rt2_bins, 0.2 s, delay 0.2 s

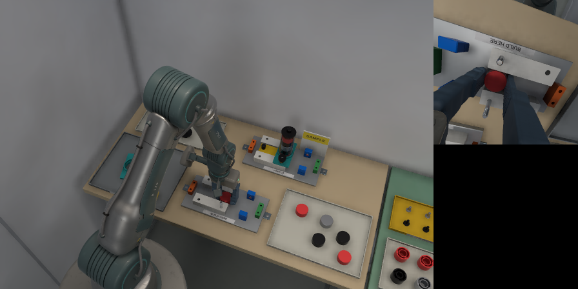R 454 -13 29, 0 -1 -100, -19 98 -1, 38. Base. Camera -148 -421 1261, 50 35 -79, 55 -84 -2

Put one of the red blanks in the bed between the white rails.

0 128 128 130 128 128 128 174 128 128 128
